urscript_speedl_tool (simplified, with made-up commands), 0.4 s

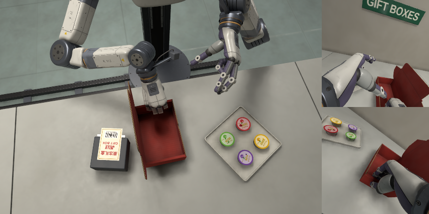R 2 817 337, 13 99 5, 24 1 -97, 4, tips 16 36 124, 22 55 126, 4 55 126, -13 57 120, -28 54 109. L 125 577 326, -64 58 -51, -51 18 84, 96, tips 15 12 123, 23 -106 124, 6 -106 125, -10 -40 67, -21 -39 60. Base. Camera 883, 0 93 37, 100 1 0

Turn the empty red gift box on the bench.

right: speedl(in_tool([0.126, -0.028, 0.016, -0.07, 0.02, 0.53]), a=5)
right: rq_move(255)
right: set_thumb([0.000, 0.000, 0.000])
right: set_index([0.000, 0.000, 0.000])
right: set_middle([0.000, 0.000, 0.000])
right: set_ring([0.000, 0.000, 0.000])
right: set_little([0.000, 0.000, 0.000])
left: speedl(in_tool([0.000, 0.000, 0.000, 0.00, 0.00, 0.00]), a=5)
left: rq_move(0)
left: set_thumb([0.000, 0.000, 0.000])
left: set_index([0.000, 0.000, 0.000])
left: set_middle([0.000, 0.000, 0.000])
left: set_ring([0.000, 0.000, 0.000])
left: set_little([0.000, 0.000, 0.000])
set_base([0.000, 0.000, 0.000])
